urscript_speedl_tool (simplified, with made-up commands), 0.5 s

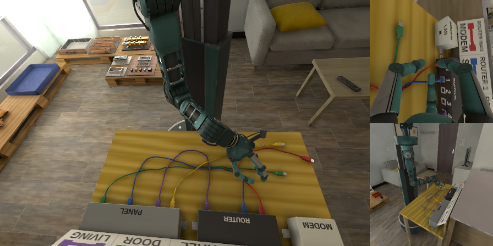R 190 600 177, 50 57 -65, -50 -41 -76, 31, tips 0 -24 153, 20 12 152, -21 12 152. Base. Camera 684, -8 82 57, 100 10 0

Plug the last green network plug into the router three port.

speedl(in_tool([0.019, -0.105, 0.016, 0.77, 0.35, -0.62]), a=5)
rq_move(202)
set_thumb([0.000, 0.000, 0.000])
set_index([0.000, 0.000, 0.000])
set_middle([0.000, 0.000, 0.000])
set_base([0.000, 0.000, 0.000])
